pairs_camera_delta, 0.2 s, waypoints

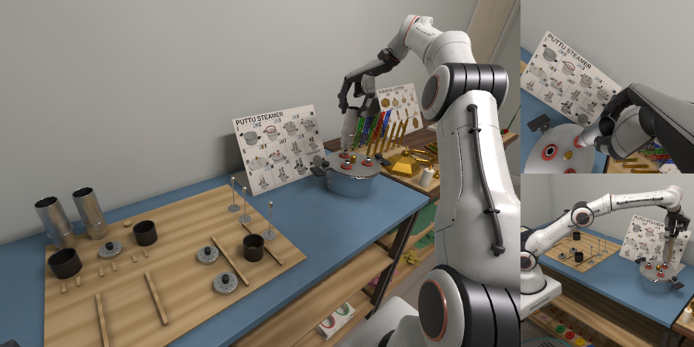R 351 -238 952, -2 87 50, -58 -42 70, 43, tips 23 33 177, 34 98 178, 9 98 178, -14 61 79, -31 60 72. Base. Camera 571, 2 -86 -50

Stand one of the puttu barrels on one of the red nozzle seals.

position x=+0 y=+7 z=+0 grip=-14 thumb thumb_x=+1 thumb_y=+18 thumb_z=-4 index index_x=-1 index_y=-8 index_z=-2 middle middle_x=+0 middle_y=-8 middle_z=-2 ring ring_x=+0 ring_y=+0 ring_z=+0 little little_x=+1 little_y=-1 little_z=+1 | base forward=+1 left=+1 turn_left=+0.0
